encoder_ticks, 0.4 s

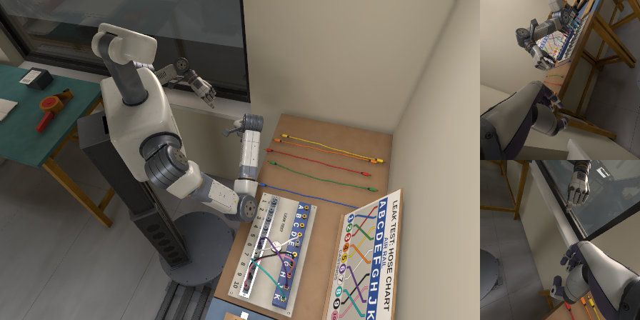R joints 30 13 -51 108 53 -83 -26, 383 70 116, -4 -1 -100, 0 100 -1, 14, tips 18 27 107, 17 67 108, 6 43 74, -10 40 66, -22 39 59. L joints -32 36 31 119 96 -77 -90, 326 336 118, 34 -19 -92, -18 95 -26, 11, tips 15 -29 124, 15 -65 125, 7 -44 74, -10 -40 66, -21 -39 59. Torso joints 848. Base. Camera 132 -798 1203, 15 57 -81, 93 -36 -8
2385,2194,1472,3277,2650,1101,1747,14,18,27,107,17,67,108,6,43,74,-10,40,66,-22,39,59,1678,2456,2405,3397,3138,1170,1025,11,15,-29,124,15,-65,125,7,-44,74,-10,-40,66,-21,-39,59,848,0,0,2048

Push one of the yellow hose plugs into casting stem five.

2384,2195,1473,3278,2650,1102,1747,14,17,26,106,17,67,107,6,44,73,-10,40,66,-21,39,59,1679,2457,2404,3398,3137,1170,1027,10,14,-29,124,15,-66,125,7,-44,75,-10,-40,65,-21,-39,59,848,0,0,2122
